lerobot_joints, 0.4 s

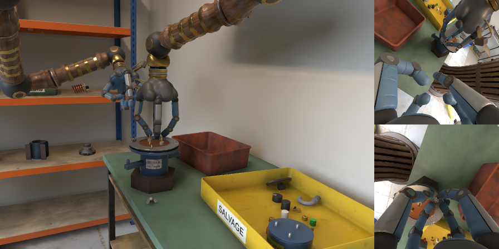R joints 16 92 -109 116 83 -72 128, 492 70 157, -1 0 -100, 89 -46 -1, 28, tips 0 -24 179, 24 0 179, 0 24 179, -23 0 179. L joints 87 47 -81 113 101 -99 110, 499 291 219, -11 -76 -65, -10 -64 76, 14, tips 0 0 178, 34 0 132, 0 -34 132, -34 0 132. Torso joints 399. Base. Camera 16 -762 401, 57 79 -22, 82 -58 4
{"right_j1.pos": 15.7, "right_j2.pos": 91.5, "right_j3.pos": -109.3, "right_j4.pos": 115.7, "right_j5.pos": 82.9, "right_j6.pos": -71.7, "right_j7.pos": 127.9, "right_grip.pos": 14, "right_thumb_x.pos": 0.0, "right_thumb_y.pos": -23.7, "right_thumb_z.pos": 178.5, "right_index_x.pos": 24.1, "right_index_y.pos": -0.5, "right_index_z.pos": 178.7, "right_middle_x.pos": 0.0, "right_middle_y.pos": 23.6, "right_middle_z.pos": 178.8, "right_ring_x.pos": -23.4, "right_ring_y.pos": -0.3, "right_ring_z.pos": 178.8, "left_j1.pos": 87.4, "left_j2.pos": 46.9, "left_j3.pos": -81.2, "left_j4.pos": 113.3, "left_j5.pos": 101.0, "left_j6.pos": -99.1, "left_j7.pos": 110.5, "left_grip.pos": 7, "left_thumb_x.pos": 0.0, "left_thumb_y.pos": 0.0, "left_thumb_z.pos": 178.5, "left_index_x.pos": 34.1, "left_index_y.pos": -0.2, "left_index_z.pos": 132.3, "left_middle_x.pos": 0.0, "left_middle_y.pos": -34.1, "left_middle_z.pos": 131.8, "left_ring_x.pos": -34.0, "left_ring_y.pos": -0.1, "left_ring_z.pos": 132.3, "t1.pos": 398.5, "forward.pos": 0.0, "left.pos": 0.0, "turn_left.pos": 0.0}

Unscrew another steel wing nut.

{"right_j1.pos": 15.6, "right_j2.pos": 91.8, "right_j3.pos": -109.3, "right_j4.pos": 115.9, "right_j5.pos": 82.6, "right_j6.pos": -71.9, "right_j7.pos": 127.2, "right_grip.pos": 10, "right_thumb_x.pos": 0.0, "right_thumb_y.pos": -19.7, "right_thumb_z.pos": 178.5, "right_index_x.pos": 20.1, "right_index_y.pos": -0.5, "right_index_z.pos": 178.7, "right_middle_x.pos": 0.0, "right_middle_y.pos": 18.6, "right_middle_z.pos": 178.9, "right_ring_x.pos": -18.4, "right_ring_y.pos": -0.3, "right_ring_z.pos": 178.8, "left_j1.pos": 87.4, "left_j2.pos": 46.9, "left_j3.pos": -81.2, "left_j4.pos": 113.3, "left_j5.pos": 101.0, "left_j6.pos": -99.1, "left_j7.pos": 110.5, "left_grip.pos": 7, "left_thumb_x.pos": 0.0, "left_thumb_y.pos": -0.8, "left_thumb_z.pos": 178.4, "left_index_x.pos": 34.2, "left_index_y.pos": -0.2, "left_index_z.pos": 132.3, "left_middle_x.pos": 0.1, "left_middle_y.pos": -34.0, "left_middle_z.pos": 131.6, "left_ring_x.pos": -33.9, "left_ring_y.pos": -0.3, "left_ring_z.pos": 132.6, "t1.pos": 398.5, "forward.pos": 0.0, "left.pos": 0.0, "turn_left.pos": 0.0}
